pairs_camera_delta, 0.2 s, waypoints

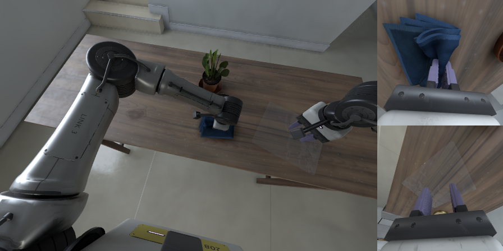R 369 18 441, 0 36 93, -55 -78 30, 40. L 134 -21 589, 5 14 99, 23 -96 13, 11. Base. Camera 574, 0 -36 -93

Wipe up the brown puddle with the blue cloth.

R: position x=+0 y=+0 z=+0 rotation rx=-0.1 ry=+0.0 rz=+0.0 | L: position x=-25 y=-8 z=+5 rotation rx=+0.5 ry=+0.0 rz=+0.0 grip=-4 | base forward=+0 left=+0 turn_left=+0.0
